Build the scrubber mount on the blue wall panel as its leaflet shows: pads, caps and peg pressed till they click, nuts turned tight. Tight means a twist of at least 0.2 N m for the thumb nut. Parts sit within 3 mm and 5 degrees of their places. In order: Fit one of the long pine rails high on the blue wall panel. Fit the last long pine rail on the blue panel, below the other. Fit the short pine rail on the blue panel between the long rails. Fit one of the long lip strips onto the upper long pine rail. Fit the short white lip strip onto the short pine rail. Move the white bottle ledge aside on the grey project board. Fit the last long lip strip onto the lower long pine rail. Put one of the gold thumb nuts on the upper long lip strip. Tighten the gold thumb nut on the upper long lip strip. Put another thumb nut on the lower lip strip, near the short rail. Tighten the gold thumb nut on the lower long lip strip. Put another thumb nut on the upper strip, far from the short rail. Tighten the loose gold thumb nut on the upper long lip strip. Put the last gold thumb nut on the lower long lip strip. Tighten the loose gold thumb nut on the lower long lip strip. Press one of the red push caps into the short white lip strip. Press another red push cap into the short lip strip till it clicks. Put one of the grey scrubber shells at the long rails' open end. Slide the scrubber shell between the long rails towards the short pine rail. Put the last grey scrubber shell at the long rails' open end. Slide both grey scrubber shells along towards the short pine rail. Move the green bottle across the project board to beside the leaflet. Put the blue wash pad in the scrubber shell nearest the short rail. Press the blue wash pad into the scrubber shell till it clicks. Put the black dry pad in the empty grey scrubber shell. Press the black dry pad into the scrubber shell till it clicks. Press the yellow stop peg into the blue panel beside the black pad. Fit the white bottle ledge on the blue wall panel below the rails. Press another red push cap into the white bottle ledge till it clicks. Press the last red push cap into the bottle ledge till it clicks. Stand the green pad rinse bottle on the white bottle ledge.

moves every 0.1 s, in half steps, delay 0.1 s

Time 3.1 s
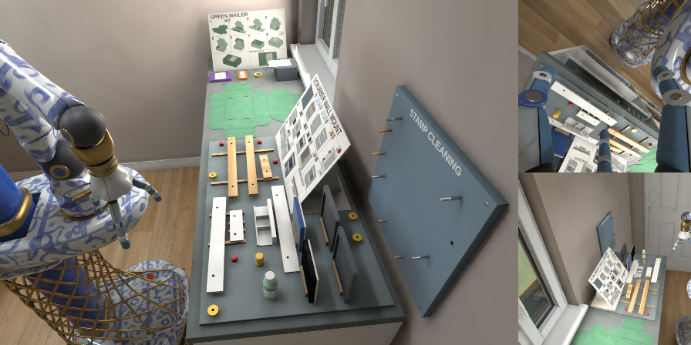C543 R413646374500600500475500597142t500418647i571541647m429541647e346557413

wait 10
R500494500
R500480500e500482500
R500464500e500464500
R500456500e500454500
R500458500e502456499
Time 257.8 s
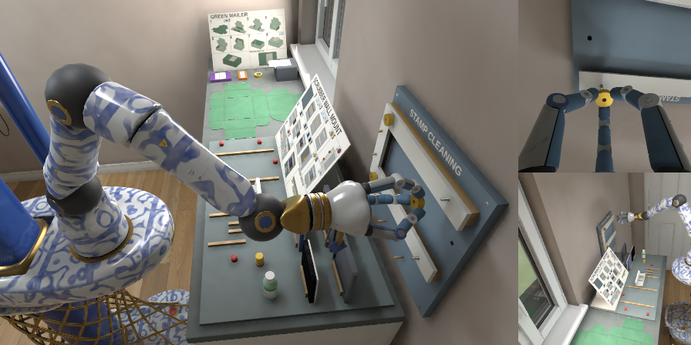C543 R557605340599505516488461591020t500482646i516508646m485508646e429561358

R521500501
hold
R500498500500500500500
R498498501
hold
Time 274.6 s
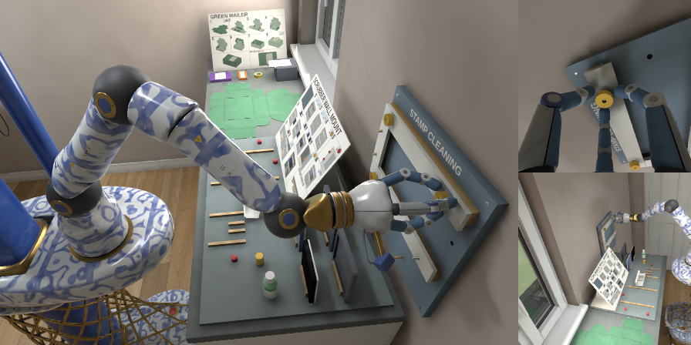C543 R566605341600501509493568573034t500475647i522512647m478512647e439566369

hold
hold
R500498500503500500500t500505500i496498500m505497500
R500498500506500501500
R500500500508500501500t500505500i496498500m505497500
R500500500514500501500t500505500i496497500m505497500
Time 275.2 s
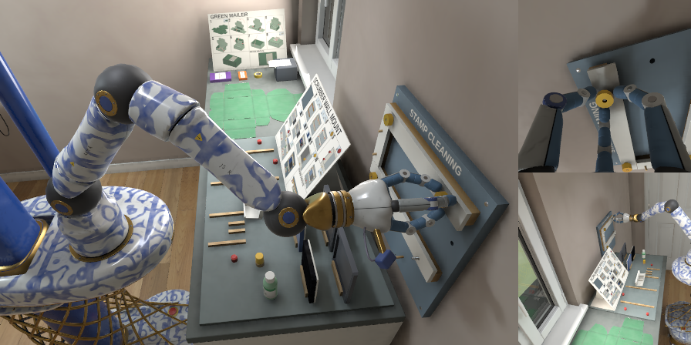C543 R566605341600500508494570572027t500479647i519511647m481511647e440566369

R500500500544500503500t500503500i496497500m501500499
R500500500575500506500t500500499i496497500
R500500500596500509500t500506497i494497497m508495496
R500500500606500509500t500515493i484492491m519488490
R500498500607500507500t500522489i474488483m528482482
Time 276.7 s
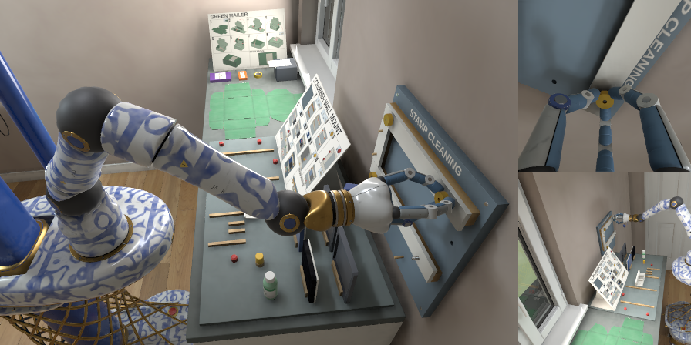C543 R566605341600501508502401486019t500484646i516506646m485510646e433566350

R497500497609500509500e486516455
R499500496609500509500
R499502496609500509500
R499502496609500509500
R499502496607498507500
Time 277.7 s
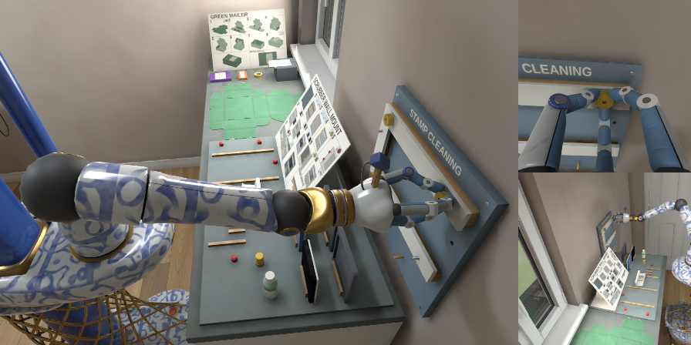C543 R566604341600500508506562422019t500484646i514508646m483509647e426581324

R499504498609500509500i471491481m529480479
R497504500607500507500
R498504501609500509500e499548467
R498502501609500509500
R497502503609500509500
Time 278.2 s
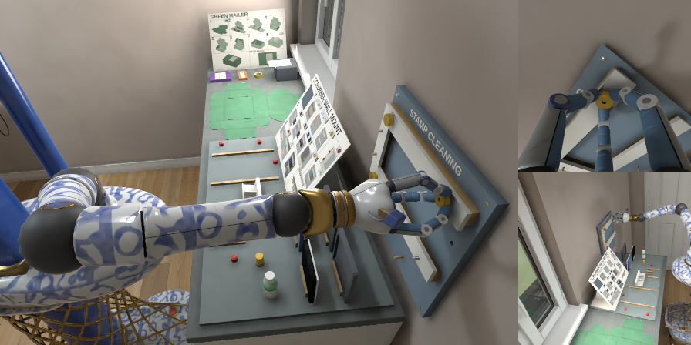C543 R566604340600501508499600510019t500484646i514509646m482509647e425594315

R498502504607500507500e502550475
R498500504600500508500
R498500504563500505500
R498500504524500501500
hold
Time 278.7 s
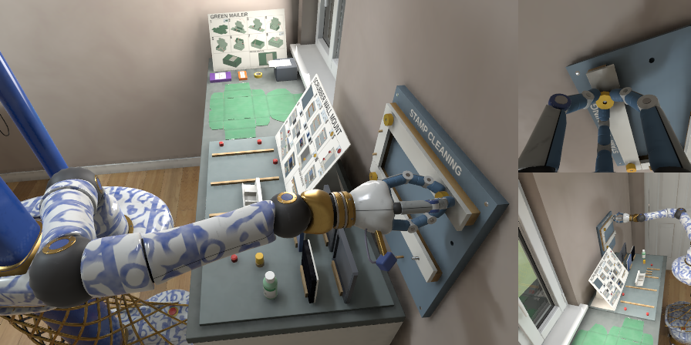C543 R566605340600500508494565576019t500484646i513509646m482509647e426602311

hold
R498498504497500500500t500511495i485494492m517489491
R498498504487500500500t500501500i499500500m501500500
R498498504453500497500t500499500i501500500m499500500
R498500504417500493500t500499500i501501500m499500500
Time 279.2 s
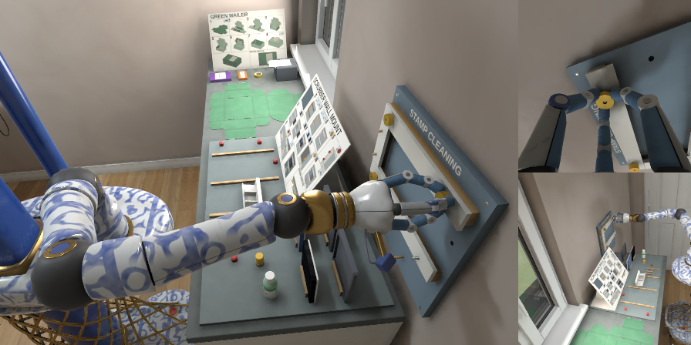C543 R566605340600500508494566575020t500484646i514510646m482510647e426603311

R500502503400500492500t500498499i501500499m498500499
R500502503394500491500t500498499i501501499m498502500e499448527
R500500500391500491500t500495499i505502499m496503499
R500500500391500491500t500494500i506502500m498502500
R500500500393502493500
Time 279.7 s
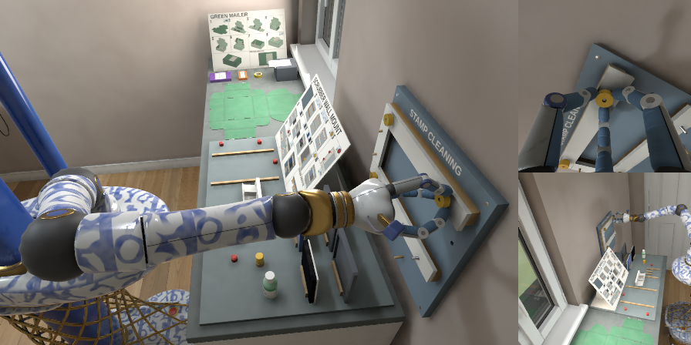C543 R566605341600500509500600497028t500479646i518512646m479511647e425591316

R500500500391502491500t500498501i502500501m500501500
R500498500394500491500
R500500500394500491500e507452549
R500500500393500493500
R498498501393500493500
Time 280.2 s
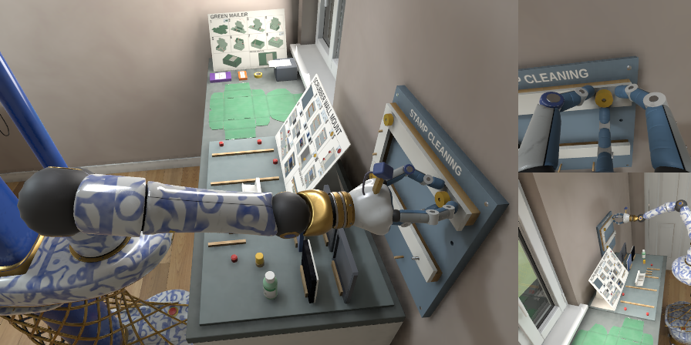C543 R566605341600500508507552415035t500474647i522513647m478513647e427579326

R499498498394502491500
R502500499394502491500
R501500502394500491500
R500500500394500491500
R499500498393502493500
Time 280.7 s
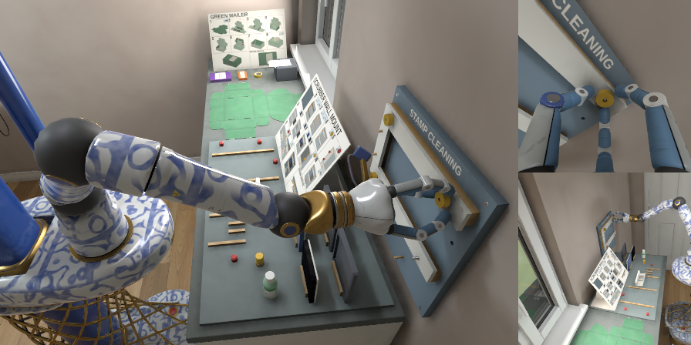C543 R566605341600500509508456411035t500475647i522513647m478513647e430570339

R500498500391502491500
R501498502391500491500
R502500499393500493500
R500500500394502491500
R498500501393502490500
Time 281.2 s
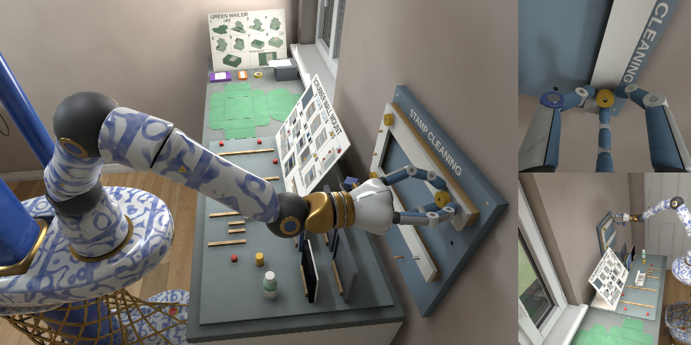C543 R566605341600501509501400498035t500475647i522513647m478513647e433566352

R500500500391500491500
R500498500393500493500
R500498500391502491500
R500500500393502490500
R500500500394500491500
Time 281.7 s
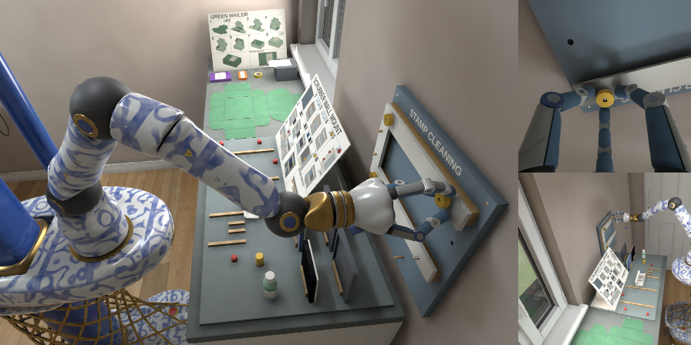C543 R566605341600500508493445583035t500475647i522513647m478513647e436565360

R500500500391500491500
R500500500391500491500
R500502500391502491500
R500500500393502490500
R500498500401500491500
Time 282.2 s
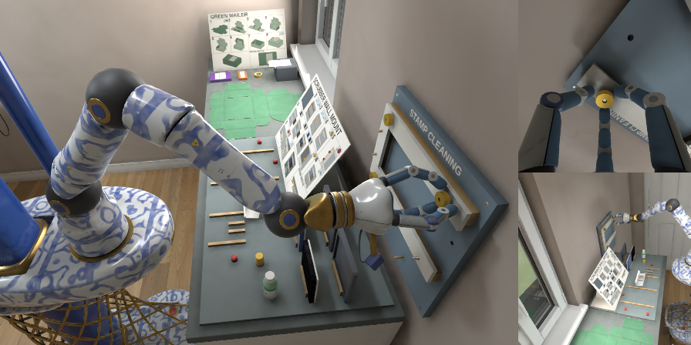C543 R566605341600501508492531595035t500475647i522513647m478513647e438566366

R500498500437500495500
R500500500475500498500
hold
hold
R500500500506500501500t500504500i497499500m503498500
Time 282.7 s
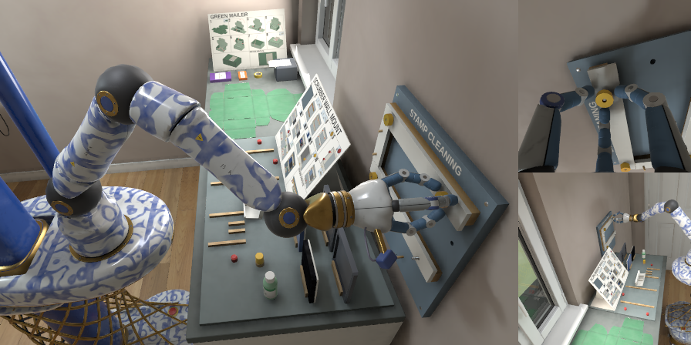C543 R566605341600500508494572569035t500475647i522513647m478513647e440566370

R500500500508500501500t500506500i496497500m505497500
R500500500508500501500t500506500i496497500
R500500500511500501500t500506500i495497500m505497500
R500500500542500504500t500506500i495498500m505497500
R500500500576500507500t500500499i495498500m501499500
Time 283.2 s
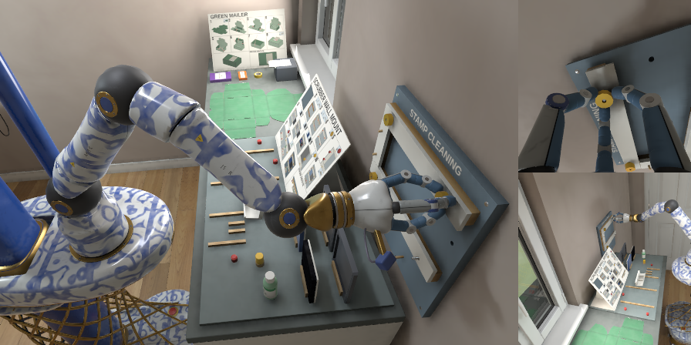C543 R566605341600500508493564576023t500481647i517509647m483510647e439566368

R500500500597500508500t500506497i494497497m507495496
R500498500604500510500t500515492i483490490m518488489
R500498500607500510500t500523488i474486482m527483481
R499498498609500509500t500525486i472485480m528481479
R499498498609500509500t500524487
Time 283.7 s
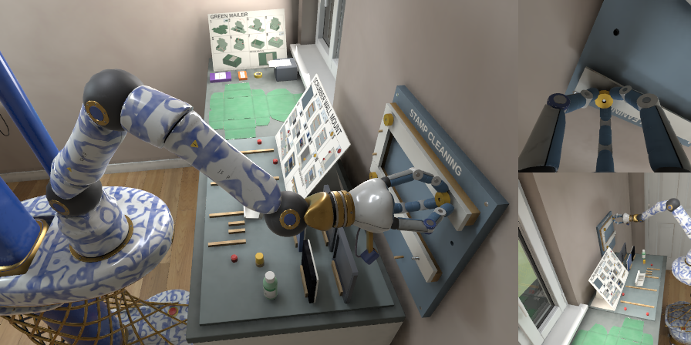C543 R566605341600501508492479597019t500483646i515508646m485511646e437565362

R499498498609500509500
R499500498609500509500m526480480
R499500498609500509500e488504463
R499500498607500510500
R497500497607500507500
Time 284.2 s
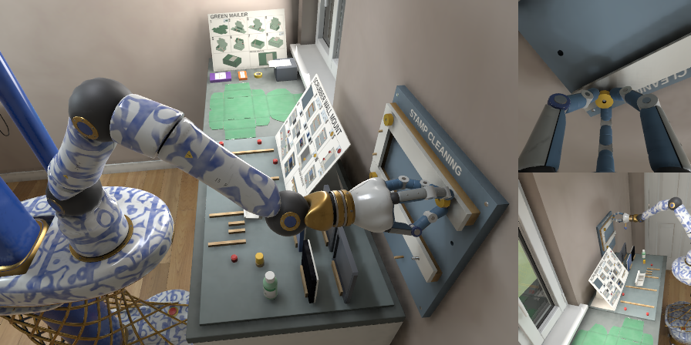C543 R567605341600501508497410543019t500483646i515509646m486511646e435566356

R497500497607500507500m525479480
R497500497609498509500
R497502497609498509500
R499502498609500509500
R499502498607500510500m524478480
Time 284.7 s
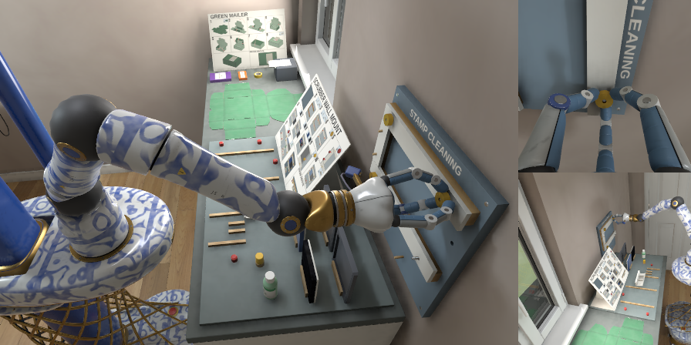C543 R566605341600500508505415448019t500483646i515508646m486511646e432567347

R499502498609500509500
R499502498609500509500
R499504498609500509500
R499504498609500509500
R499502498609500509500
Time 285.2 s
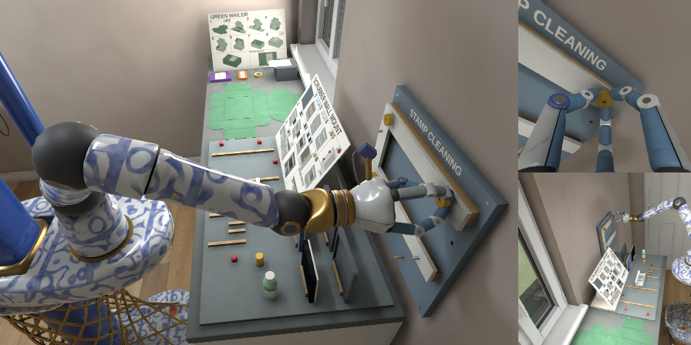C543 R567604341600501508508497400019t500483646i515509646m485510646e429572336

R499502498609500509500
R497502500607500507500
R498502501607500507500
R498502501609498509500
R498502501609498509500
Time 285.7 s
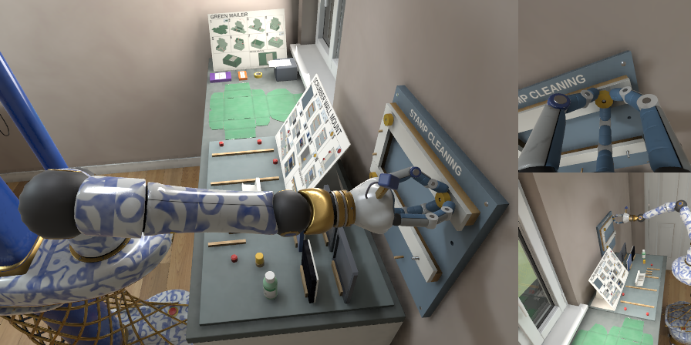C543 R567605341600500508503588452019t500483646i514509646m485510646e426585320

R498502501607500507500m524478480
R498500501606500509500
R498500501606500509500
R498500501609500509500e501548476
R498498501600500508500
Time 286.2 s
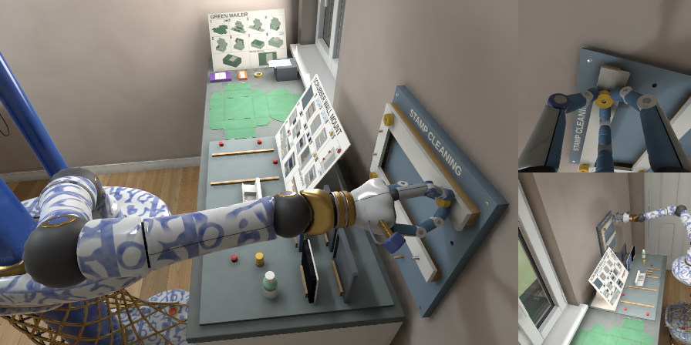C543 R567605341600500508496592539019t500483646i514509646m485510646e426596314

R498498501563500505500
hold
hold
R497498500496498498500t500518491i480487487m520483486
R497498500489498499500t500506497i493495496m507494496
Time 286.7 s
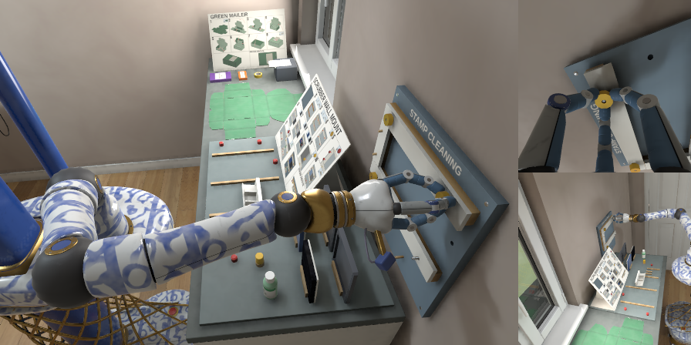C543 R567605341600500508494564577019t500483646i514509646m484509646e426603311

R497498500455500496500t500499500i500501500m499500500
R498498501418500492500t500499500i501501500m499501500
R498498501400500492500t500498500i501501500
R500500500393500493500t500498500i502500500m499501500
R500500500391500491500t500495499i505502499m496503499
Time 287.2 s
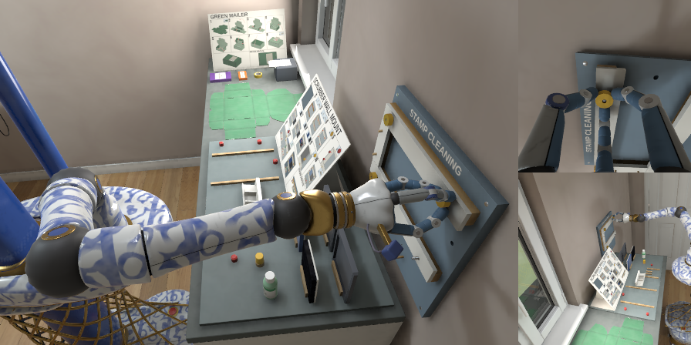C543 R566605341600500509498596527025t500480647i516511647m482510647e426594315

R500500500393500490500i505502500
R500500500394502491500t500497500m497502500e502446537
R500500500394502491500m499500500
R498500501394500491500
R499500498393500493500e507452549
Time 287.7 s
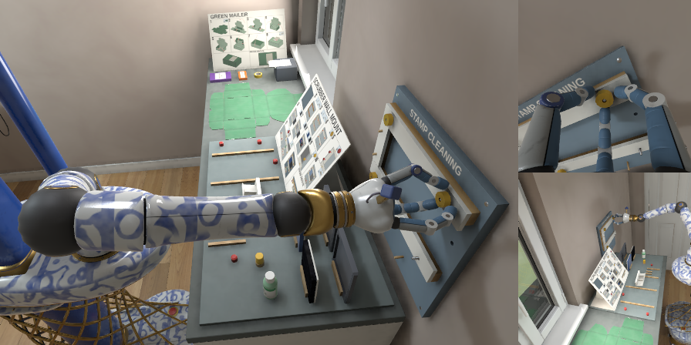C543 R566605341600500508505581441034t500475646i521513646m478513646e426584321

R500500500391500491500
R501498502393500490500
R500498500394502491500
R500498500394502491500
R500498500393502493500
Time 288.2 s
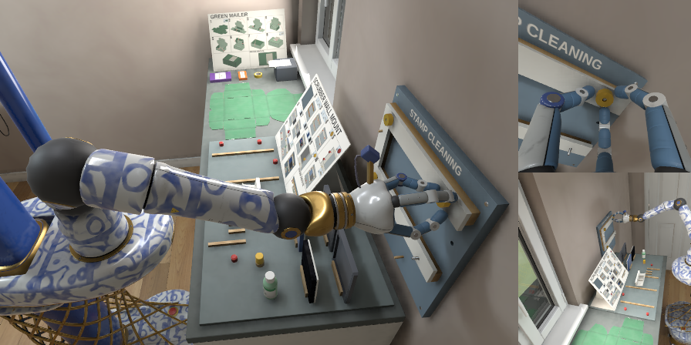C543 R566605341600500509509494401034t500475647i521513647m478512646e428574334

R502500499393502493500
R500500500393500493500
R500500500394500491500
R500500500394500491500
R500500500393502490500
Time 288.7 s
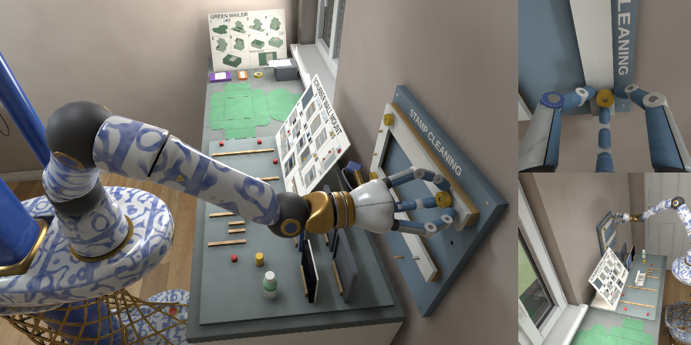C543 R566605341600500509505413451034t500475647i521513647m478512646e432568346

R500498500391502491500
R500498500393502493500
R500500500393500493500
R500500500391500491500
R500500500393500490500
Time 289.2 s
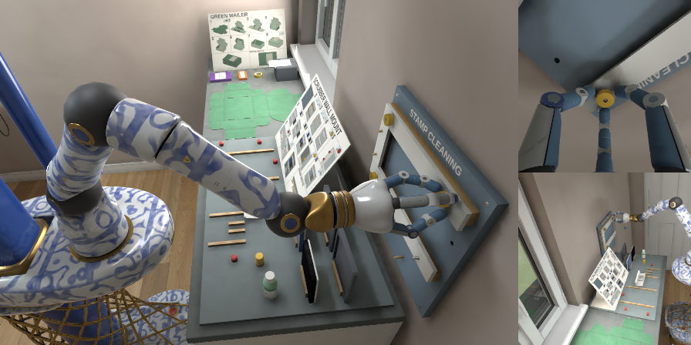C543 R566605341600501509496416555034t500475647i521513647m478512646e435566357

R498500501393500490500
R498500501393502490500
R500500500391502491500
R501498502393502493500
R500500500393500490500
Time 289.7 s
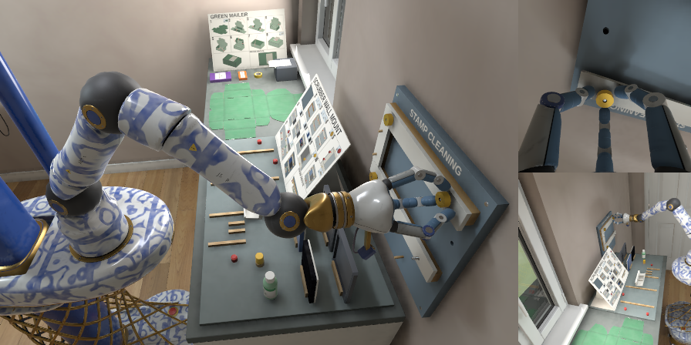C543 R566605341600500508492491599034t500475647i521513647m478512646e437566363

R500500500393500490500
R500500500400500492500
R501498502437502495500
hold
R500500500497500500500
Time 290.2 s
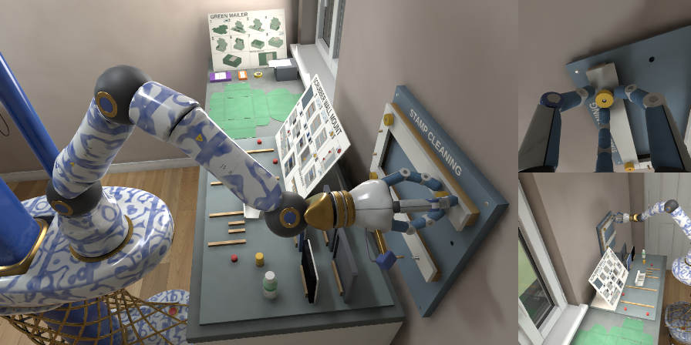C543 R566605341600501508494570571034t500475647i521513647m478512646e440566369

hold
hold
R500500500504500499500t500503500i498498500m502499500
R499500498507500499500t500505500i496497500m504498500
R500500497508500501500t500505500
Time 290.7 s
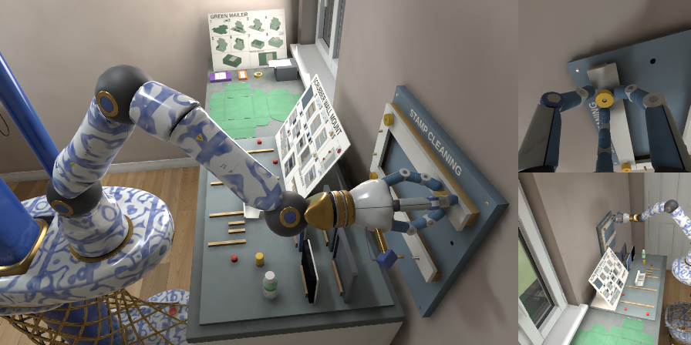C543 R566605341600500508494570571032t500477647i521512647m479512646e440566369

R500500500514500501500t500505500i496498500m504498500
R501500502545500504500t500505500i496498500m499500500
R500500500579500508500t500503500i496498500m499500500
R499500498601500510500t500500499i498499500
R500500500611500509500t500510495i489494494m512493495
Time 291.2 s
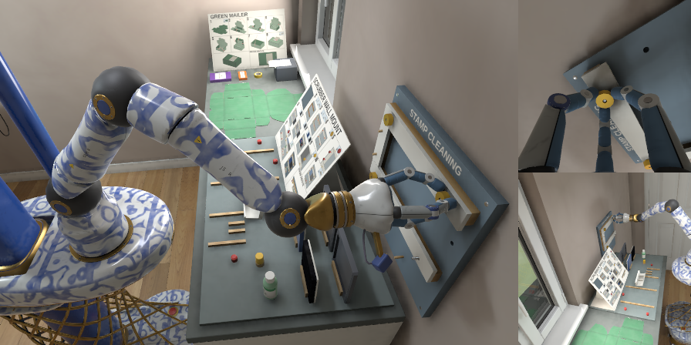C543 R566605341600501508492534594024t500481647i516509647m480511647e438566366

R500498500614500510500t500518491i479489487m522487488
R500496500614500510500t500523487i471485479m529483481
R498496501614500510500
R497496500614500510500t500521488i471487480
R497496500613500508500i471489481m525482482
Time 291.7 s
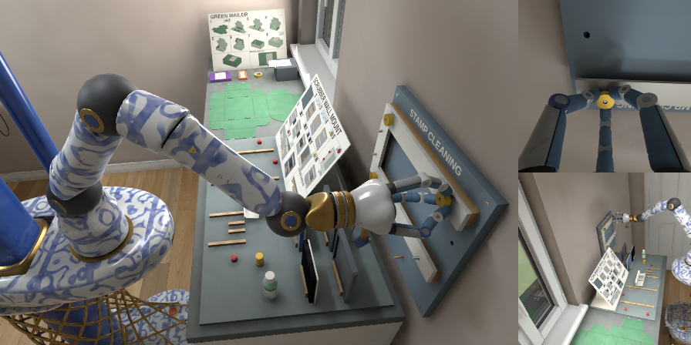C543 R567605341600501508494444582019t500485645i516506646m484511646e436565360

R499496498613500508500
R499496498614498510500
R497496497614498510500e486508457
R497498497614500510500
R499498496614500510500i470490481m525482482
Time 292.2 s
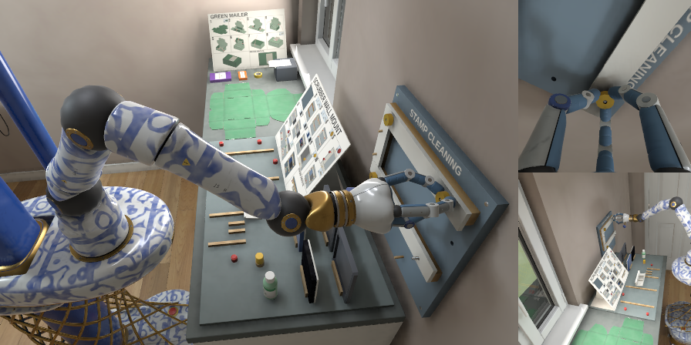C543 R567605341600501508502402482018t500484646i516505646m484511646e432567349

R499498496614500510500
R498500494614500510500
R498500494614500510500
R498502494614500510500
R498502494614500510500
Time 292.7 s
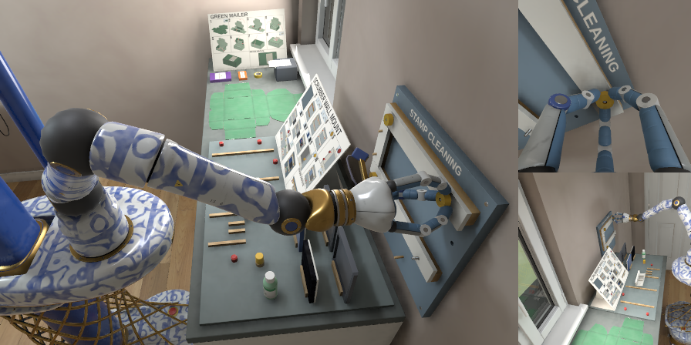C543 R567604342600501509508457410018t500484646i515506646m483510646e430570341

R498504494614500510500
R499504496614500510500i471491481m526481481
R499504496609500509500
R499504496569500505500
Rt501521488i469493481m524479481
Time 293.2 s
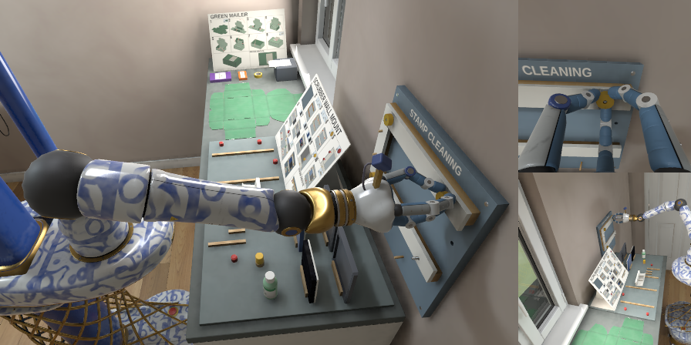C543 R567604341600500508507561421019t500484646i516504646m485512646e427579326

R497504497t501521488i468495481m523477481
hold
R497504497508500501500
R497504497548500505500t501521488i468496481m522476481
R499504496582500508500
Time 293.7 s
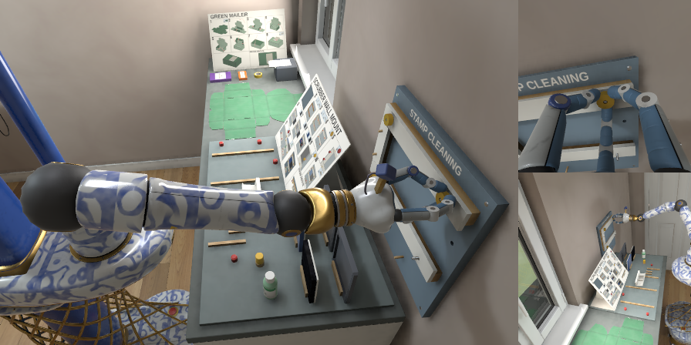C543 R567604341600500509506569428019t500485646i516504646m485513646e426581324

R497504497565500506500t501521488i467497481m522475481
hold
Rt501521488i467499481m521472480
hold
R499506498510500502500t501521488i466500481m520471480
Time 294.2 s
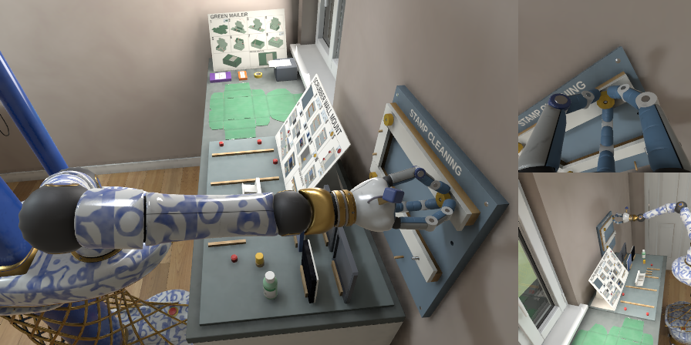C543 R567604341600500509504590456019t500485646i516504646m486514646e426585321

R499506498549500506500
R499506498582500508500t501521488i466501481m520470480
R499506498565500506500t501521488i465502481m519469480
R497506500528500503500t502521488i465503481
Rt501522488i476497486m521468479
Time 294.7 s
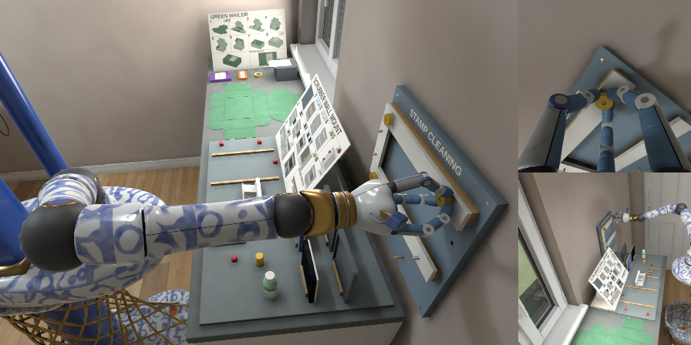C543 R567605339600500508500600496018t500484646i508510644m483514646e425591317

Rt501522487i479493487m522468478
Rt501517491i484494491m520475484
Rt500506497i494498497m507492496
Rt500499500i500501500m499500500
Rt500499500m498500500
Rt500498500i500502499m498500500
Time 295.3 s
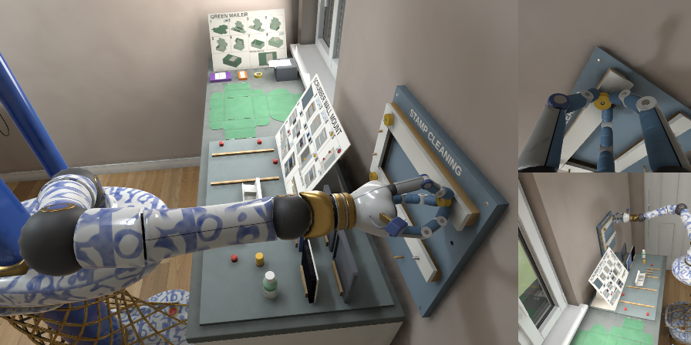C543 R566604340600500508500600497022t500482646i510511645m483516647e425591317

Rt500498500i500502499m498500500
Rt500494500i504503499m495501500
Rt500494500i507502500m495500500
Rt500495500i509501501m497498500
hold
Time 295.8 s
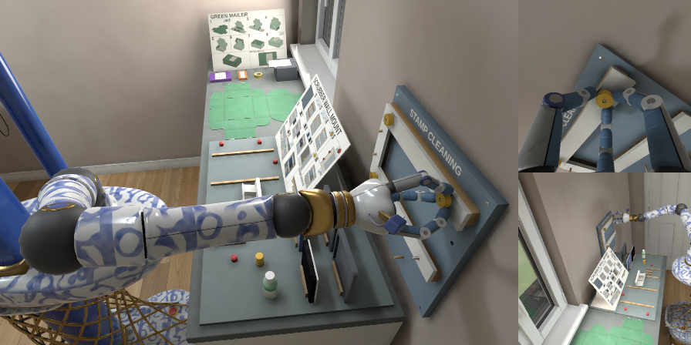C543 R566605341600500508500600497033t500476646i517514645m477516647e426591317

R500500500i504499501m501498500
hold
hold
Rm500499500
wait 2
R500500500497500500500t500501500i499499500m503498499
R500500500490500500500t500505498i494497498m507496497
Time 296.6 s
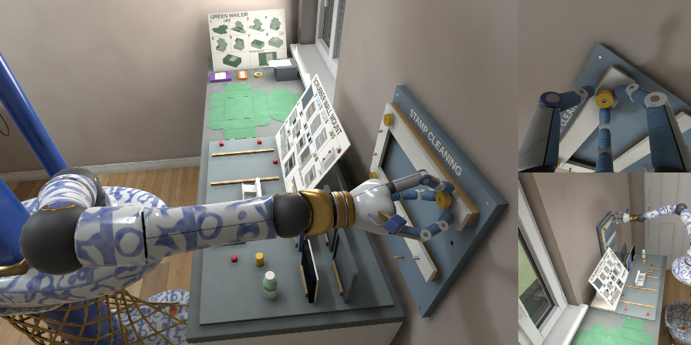C543 R566605341600500508500600497036t500475646i523513646m477513647e426591317

R500500500462500498500t500501500i499499500m502499499
R500500500432500493500t500499501i500500501m498501501
R500498500416500492500
R500498500408500493500
R498500501408500493500e505456540
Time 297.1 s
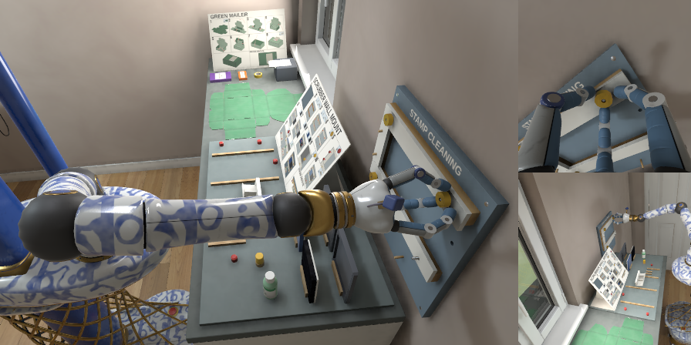C543 R567605341600500508504585448033t500475647i521512647m479512647e426584322

R498500501408500493500
R500500500408500493500
R500498500414500493500
R500498500447500495500
hold
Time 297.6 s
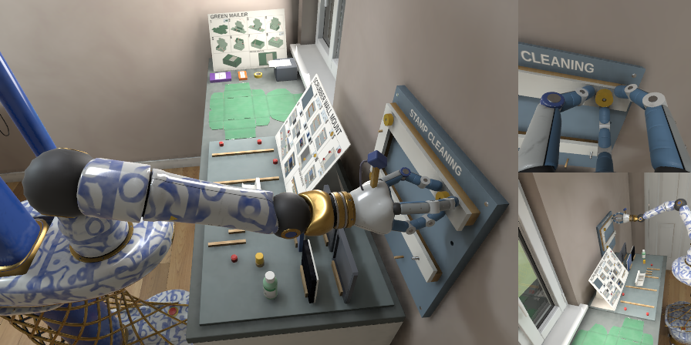C543 R566605341600500509509521403034t500475647i521512647m478513647e428575331

hold
hold
R501500502504502502500t500504500i497498500m503498500
R501500502507502502500t500506500i495497500m505497500
R501498502507500502500t500506500
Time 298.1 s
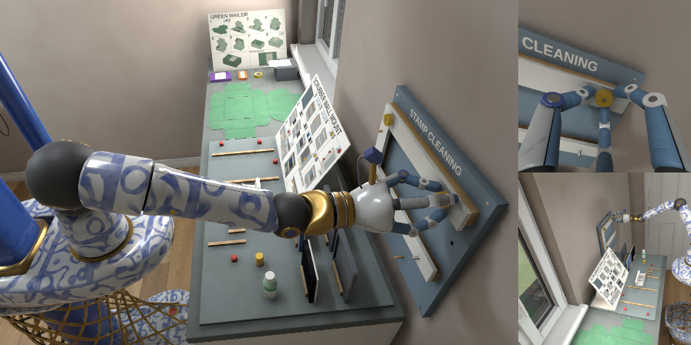C543 R567605341600501508508520402031t500477647i520512647m479512647e428575332

R500498500511500501500t500506500i495497500m505497500
R500500500535500502500t500501500i495497500m505497500
R500502500561500504500t500505498i494497498m505497498
R502500499578500506500t500513493i483491490m516490490
R501500502583500507500t500523487i474487482m524483482
